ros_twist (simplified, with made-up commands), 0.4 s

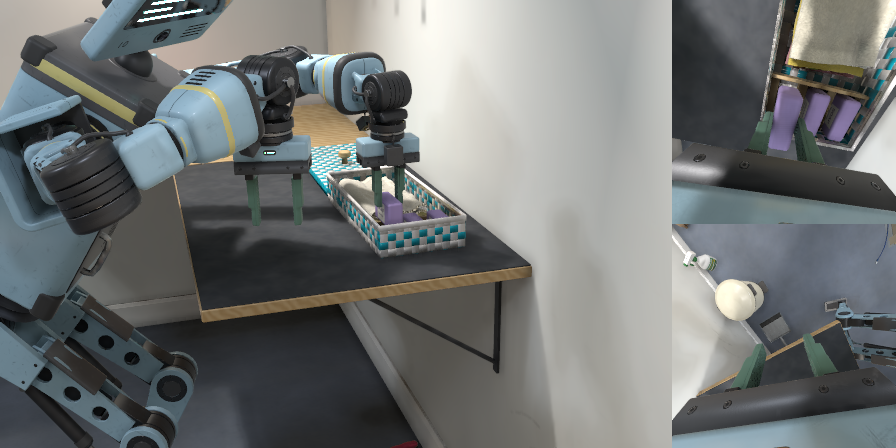R 430 -329 183, 1 0 -100, -100 5 -1, 53. L 607 -7 102, 0 1 -100, 96 29 0, 30. Base. Camera 575 -1522 590, -4 94 -33, 100 3 -4

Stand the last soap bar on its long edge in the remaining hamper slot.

right_twist: {linear: {x: 0.000, y: 0.000, z: 0.000}, angular: {x: 0.00, y: 0.00, z: 0.00}}
right_gripper: {position: 0.053}
left_twist: {linear: {x: -0.001, y: 0.000, z: -0.070}, angular: {x: 0.00, y: 0.00, z: 0.00}}
left_gripper: {position: 0.025}
cmd_vel: {linear: {x: 0.000, y: 0.000}, angular: {z: 0.000}}
